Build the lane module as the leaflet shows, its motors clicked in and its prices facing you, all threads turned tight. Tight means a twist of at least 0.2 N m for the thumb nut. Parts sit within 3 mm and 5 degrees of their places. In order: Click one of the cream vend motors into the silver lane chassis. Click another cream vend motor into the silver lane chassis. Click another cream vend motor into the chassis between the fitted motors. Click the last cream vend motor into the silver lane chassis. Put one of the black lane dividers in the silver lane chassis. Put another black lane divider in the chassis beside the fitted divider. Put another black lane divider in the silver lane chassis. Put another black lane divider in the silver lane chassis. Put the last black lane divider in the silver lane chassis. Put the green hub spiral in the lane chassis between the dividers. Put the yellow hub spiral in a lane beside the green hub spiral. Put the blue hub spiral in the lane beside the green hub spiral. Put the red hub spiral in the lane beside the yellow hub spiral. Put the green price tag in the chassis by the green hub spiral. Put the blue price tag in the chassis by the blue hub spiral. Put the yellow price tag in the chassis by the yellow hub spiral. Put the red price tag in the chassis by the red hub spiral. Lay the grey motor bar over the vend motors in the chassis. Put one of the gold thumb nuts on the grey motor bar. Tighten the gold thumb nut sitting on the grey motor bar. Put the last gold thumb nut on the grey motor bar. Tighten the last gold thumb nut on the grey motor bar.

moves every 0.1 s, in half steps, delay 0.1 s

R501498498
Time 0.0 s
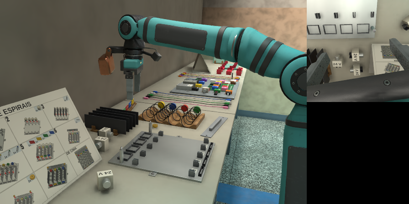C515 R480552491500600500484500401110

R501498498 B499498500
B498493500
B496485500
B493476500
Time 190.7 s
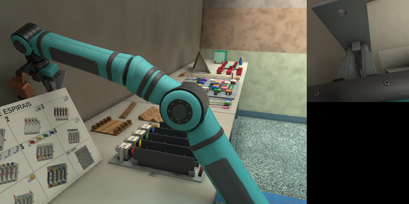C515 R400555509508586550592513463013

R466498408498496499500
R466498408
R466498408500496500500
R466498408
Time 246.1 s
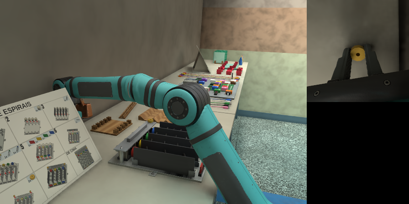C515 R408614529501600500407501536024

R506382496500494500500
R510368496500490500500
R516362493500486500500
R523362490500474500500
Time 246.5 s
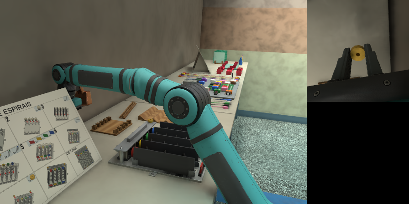C515 R409597529501600500406501534024

R534366486500452500500
R550376479500428500500
R570392472500406500500
R589420463500396500500
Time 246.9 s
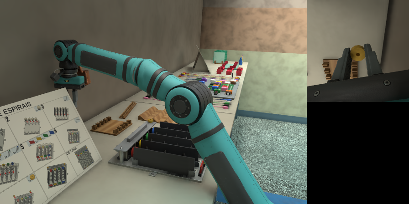C515 R414574527501600500400500509024

R604458458499390502500
R611496455499388502500
R613524455500388500500
R612540453500388500500
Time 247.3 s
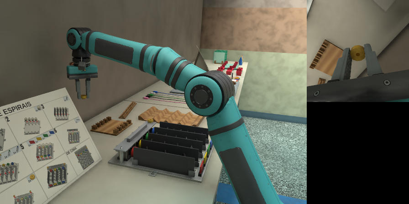C515 R430565520500600500415500448024

R610544448500388500500
R606542437500388500500
R598536423500390500500
R583534407500392500500
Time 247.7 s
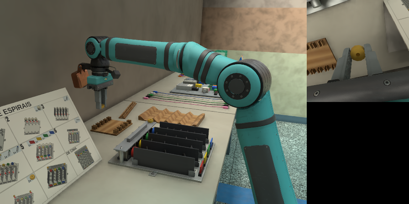C515 R449572511500600500466500406024

R565538393500396500500
R555546386500400500500
R553556390498406499500
R552562405498416499500
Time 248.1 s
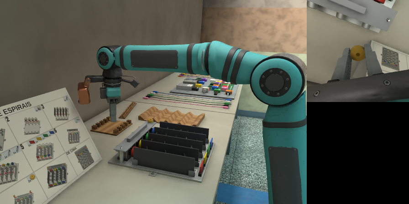C515 R461580494500600501529501404024

R546560424498432499500
R533546446500454500500
R518524471500476500500
hold
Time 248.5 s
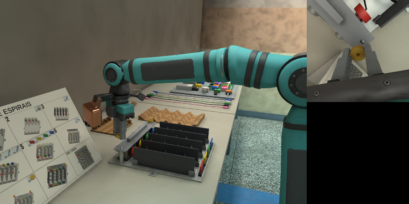C515 R469590480500600500567500426024

hold
hold
R503508499
R503518499
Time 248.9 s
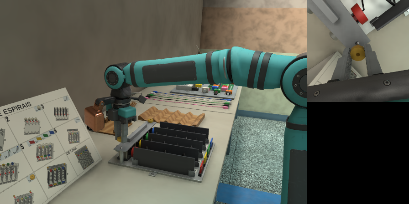C515 R469591478500600500570500429024

R503526499
R503524499
R503518499
R501514498499506502500
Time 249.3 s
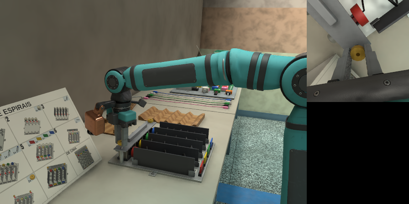C515 R469595478500600500570500429024

R501508498499542502500
R501504498500582500500
R502498496500614500500
R502498496500624500500
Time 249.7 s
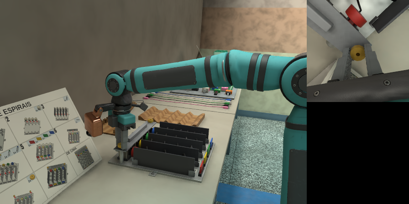C515 R470598479500600500554500416024

R502498496500628500500
R502498496500628500500
R502498496500628500500
R501498498500628500500
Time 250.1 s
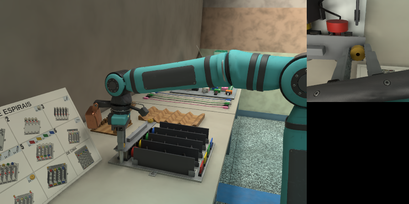C515 R470598478500600500481500402024

R501498498500628500500
R501498498500628500500
R501498498502628501500
R501498498502628501500
